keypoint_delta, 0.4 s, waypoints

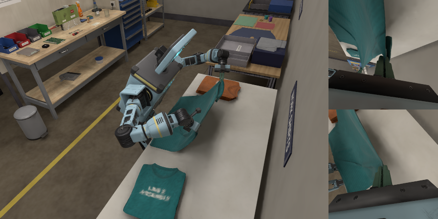R 154 946 954, 42 81 41, 72 -2 -69, 2. L 400 941 1447, -10 72 -69, 99 -2 -16, 2. Base. Camera 2013, -2 64 77, 100 3 0

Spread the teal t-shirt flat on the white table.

R529541487505501491499499499 L528537484499502503508504503 B500500500
